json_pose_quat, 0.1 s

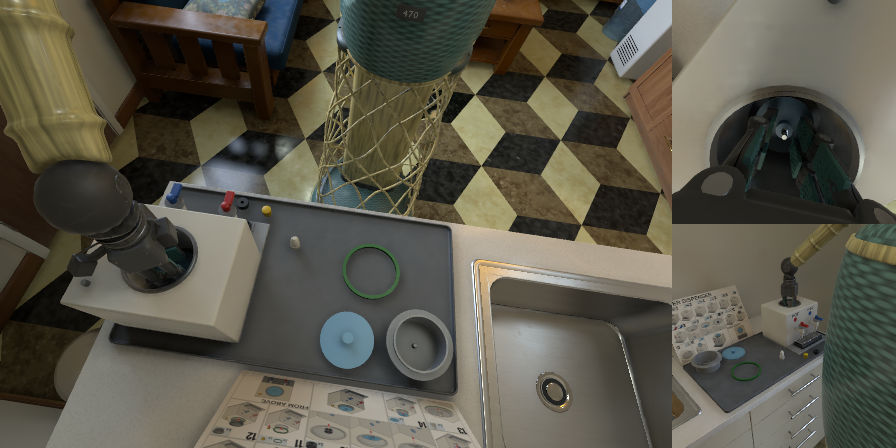R 793 -305 155, 0 0 -100, -81 -59 0, 28. Base. Camera 919 -3 708, -46 -6 -88, -24 97 6
{"arm": {"position": [0.793, -0.305, 0.155], "rotation": [0.001, -0.892, 0.453, 0.002], "gripper": 0.028}, "base": [0.000, 0.000, 0.000]}

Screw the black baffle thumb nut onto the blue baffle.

{"arm": {"position": [0.792, -0.305, 0.192]}}
